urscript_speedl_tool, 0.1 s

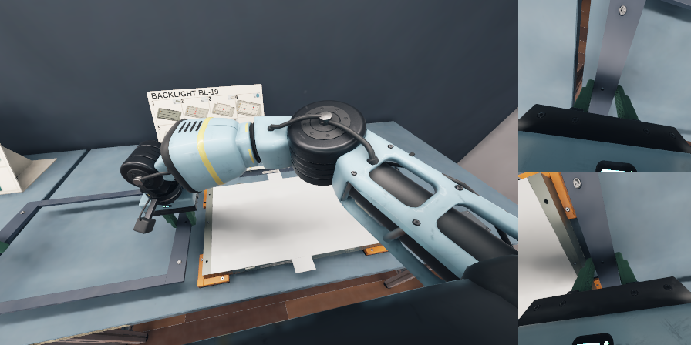R -205 427 242, 0 100 0, -99 0 -15, 38. L -657 427 168, 1 100 1, 99 -1 15, 38. Base. Head -10 45. Camera 494, 0 70 71, 100 0 0

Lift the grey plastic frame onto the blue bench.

speedl(in_tool([-0.001, 0.010, 0.138, 0.00, 0.00, 0.00]), a=5) # right
rq_move(255) # right
speedl(in_tool([-0.003, -0.013, 0.137, 0.00, 0.00, 0.00]), a=5) # left
rq_move(255) # left
set_base([0.000, 0.000, 0.00])
set_head([0.00, 0.00])
